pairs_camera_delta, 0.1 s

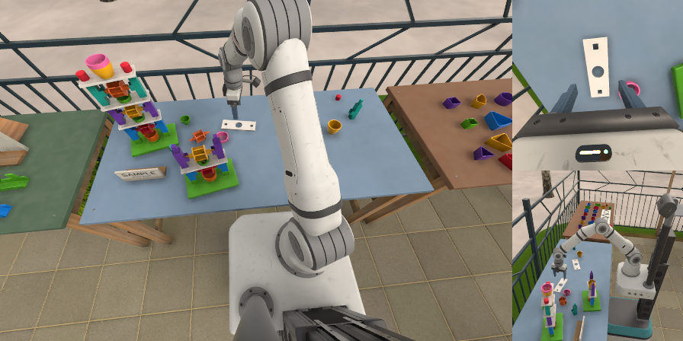R -83 -265 833, 0 48 87, -9 87 -48, 74. Base. Camera 704, 0 -49 -87

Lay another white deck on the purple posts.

position x=+0 y=+2 z=+5
